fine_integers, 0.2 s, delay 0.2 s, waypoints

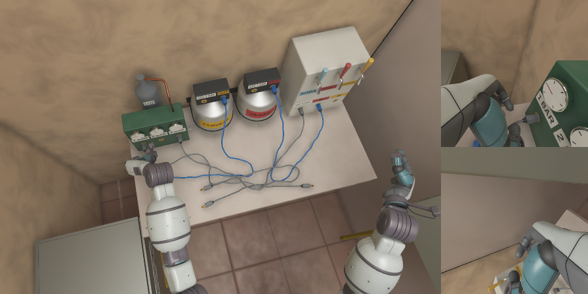R 698 -123 358, 95 19 25, 31 -61 -73, 17, tips 24 32 133, 25 85 136, 9 54 93. L 693 778 88, 64 1 -77, 29 -93 22, 17, tips 24 -32 133, 25 -84 135, 8 -54 93. Base. Camera 311 420 1243, 36 3 -93, 9 -100 0
69816,-12276,35808,-14698,5039,-17343,1692,2441,3202,13310,2535,8467,13562,855,5400,9319,69346,77807,8767,28016,5390,10149,1673,2408,-3224,13324,2542,-8447,13512,834,-5427,9327,0,0,0

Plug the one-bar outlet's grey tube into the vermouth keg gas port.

69725,-12295,35815,-14704,5052,-17346,1777,2442,3196,13311,2517,8500,13572,858,5403,9244,65689,70218,10941,27781,2222,10086,1663,2411,-3185,13315,2512,-8445,13507,833,-5431,9256,-1,0,2
